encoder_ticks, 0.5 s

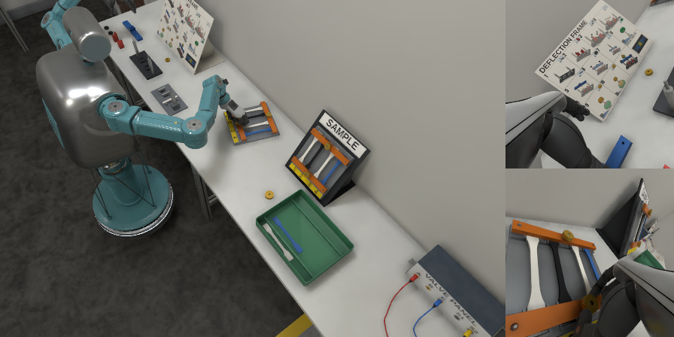R joints 99 55 -92 105 54 -103 116, 545 -370 31, 1 0 -100, 37 -93 0, 11, tips 17 29 107, 18 65 108, 6 45 62. L joints -7 78 52 103 94 -88 -13, 428 504 172, 0 0 -100, -94 33 0, 96, tips 15 12 123, 21 -106 124, 4 -106 125. Torso joints 212. Base. Camera -34 -1287 1281, 32 45 -83, 81 -59 0
3176,2679,1001,3246,2661,877,3365,11,17,29,107,18,65,108,6,45,62,1968,2936,2640,3219,3118,1051,1902,96,15,12,123,21,-106,124,4,-106,125,212,0,0,2048

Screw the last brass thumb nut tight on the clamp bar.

3190,2864,982,3336,2662,1276,2811,19,17,22,107,18,69,108,6,44,63,1969,2937,2641,3219,3119,1050,1902,96,15,12,123,21,-106,124,4,-106,125,211,0,0,2048
